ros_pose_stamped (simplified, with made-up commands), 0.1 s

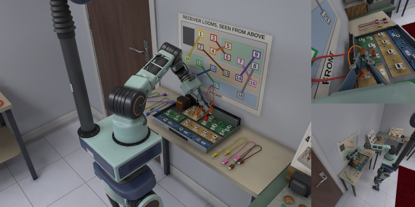R 588 88 81, 0 -80 -60, -100 0 0, 11. Base. Camera -456 -770 991, 52 65 -55, 75 -66 -6
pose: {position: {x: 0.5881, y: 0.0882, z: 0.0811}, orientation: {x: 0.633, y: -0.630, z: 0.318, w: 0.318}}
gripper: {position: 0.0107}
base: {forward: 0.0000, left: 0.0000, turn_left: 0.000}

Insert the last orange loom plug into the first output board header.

pose: {position: {x: 0.5894, y: 0.0832, z: 0.0801}, orientation: {x: 0.634, y: -0.630, z: 0.317, w: 0.317}}
gripper: {position: 0.0000}
base: {forward: -0.0001, left: -0.0002, turn_left: 0.000}
